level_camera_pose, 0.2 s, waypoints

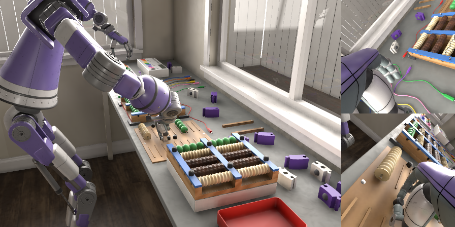R -35 608 1167, 8 99 6, -32 -4 95, 4, tips 18 33 106, 18 59 108, 7 45 63, -10 43 56. L -267 415 1753, 0 100 0, -98 0 20, 61, tips 15 -9 124, 21 -85 125, 4 -85 125, -12 -85 122. Base. Camera 611, 0 39 92, 100 1 0
R491652542508599506468496595004t500500500i500500500m500500500r500500500 L433604688500600500402500520061t500500500i500500500m500500500r500500500 B500500500

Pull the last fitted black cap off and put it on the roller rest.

R491653542502600504469497595000t501509495i502489494m500499500 Lt500501500m500499499r500501501 B499500500
